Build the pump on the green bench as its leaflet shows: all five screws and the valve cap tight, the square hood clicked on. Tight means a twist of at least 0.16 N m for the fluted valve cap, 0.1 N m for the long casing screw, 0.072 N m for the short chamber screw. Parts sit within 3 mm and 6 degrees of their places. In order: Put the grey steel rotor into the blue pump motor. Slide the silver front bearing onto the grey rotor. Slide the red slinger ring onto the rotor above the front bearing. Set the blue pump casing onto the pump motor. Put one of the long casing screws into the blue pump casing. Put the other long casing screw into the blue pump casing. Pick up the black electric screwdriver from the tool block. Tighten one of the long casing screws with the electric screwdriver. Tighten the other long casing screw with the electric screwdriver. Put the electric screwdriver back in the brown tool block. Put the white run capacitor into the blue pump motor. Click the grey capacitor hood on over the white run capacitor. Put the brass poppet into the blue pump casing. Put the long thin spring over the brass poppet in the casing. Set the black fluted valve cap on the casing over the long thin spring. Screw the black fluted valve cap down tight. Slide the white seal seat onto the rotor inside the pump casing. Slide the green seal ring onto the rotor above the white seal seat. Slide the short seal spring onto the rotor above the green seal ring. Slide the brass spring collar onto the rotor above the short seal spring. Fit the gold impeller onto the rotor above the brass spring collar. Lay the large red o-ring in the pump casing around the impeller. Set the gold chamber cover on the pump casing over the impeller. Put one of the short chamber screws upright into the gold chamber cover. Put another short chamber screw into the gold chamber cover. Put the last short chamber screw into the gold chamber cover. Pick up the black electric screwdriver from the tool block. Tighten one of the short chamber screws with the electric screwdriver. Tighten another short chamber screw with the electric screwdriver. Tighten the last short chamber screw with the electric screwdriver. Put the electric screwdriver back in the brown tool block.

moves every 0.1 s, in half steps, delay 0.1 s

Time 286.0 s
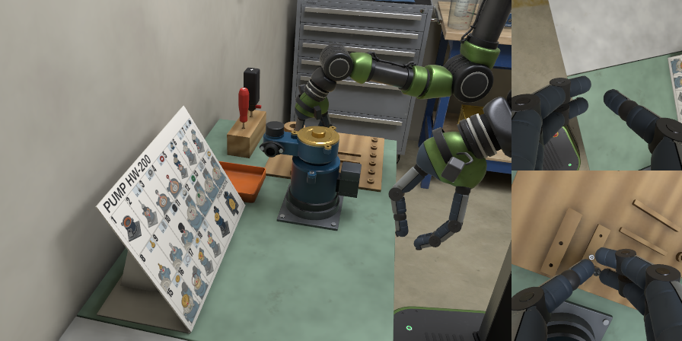C531 R538651553512595528591478534002t500489646i512507646m488509646e632612553 L557610392464591477416480551013t500515645i512486647m488485647e641613445

R468388417500480500500
R466388417498480499500
R466390415498480499500
R464396410498478499500
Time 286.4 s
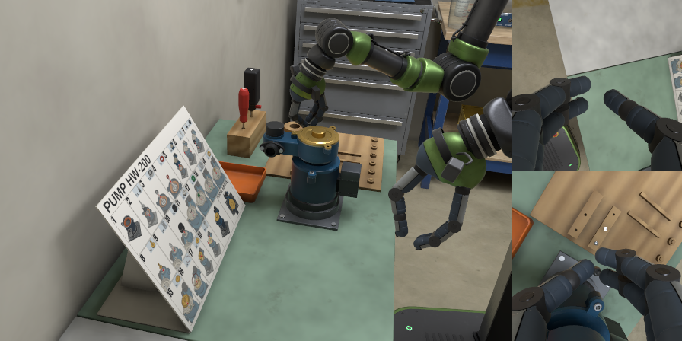C531 R532632538509595529587478545002t500489646i512507646m488509646e621609549 L557610392464591477416480551013t500515645i512486647m488485647e641613445

R461406405501476498500
R459424403500474500500
R459446405500476500500
R469482422498480499500
